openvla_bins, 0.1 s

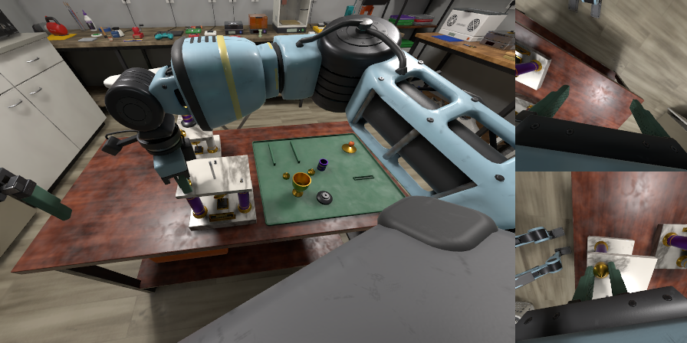R -175 28 416, 0 65 76, -42 -69 59, 26. L -386 89 275, 0 65 76, -90 33 -29, 110. Base. Head -26 49. Camera 512, 0 -65 -76

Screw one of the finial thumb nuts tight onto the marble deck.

128 128 128 128 128 128 41 128 128 128 128 128 128 255 128 128 128 128 128
